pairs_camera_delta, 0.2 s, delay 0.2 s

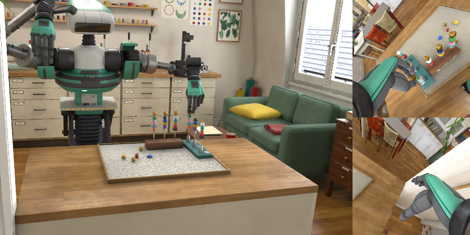R -443 -205 1264, -5 97 25, 30 25 -92, 96, tips 15 -12 123, 21 106 124, 4 106 125, -13 107 122, -28 104 102. L 64 -35 1676, -8 90 42, -14 -43 89, 9, tips 15 -34 125, 24 -59 125, 6 -58 125, -10 -43 56, -22 -42 51. Base. Camera 563, 5 -97 -25

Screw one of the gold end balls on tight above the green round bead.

R: position x=-1 y=+0 z=+0 rotation rx=+0.1 ry=+0.0 rz=+0.0 | L: position x=+0 y=+0 z=-1 rotation rx=-2.1 ry=+36.1 rz=+9.4 grip=-9 thumb thumb_x=+2 thumb_y=-12 thumb_z=-3 index index_x=-1 index_y=+6 index_z=-2 middle middle_x=+0 middle_y=+5 middle_z=-2 ring ring_x=+0 ring_y=+0 ring_z=+0 little little_x=+1 little_y=+1 little_z=+1 | base forward=+0 left=+0 turn_left=+0.0
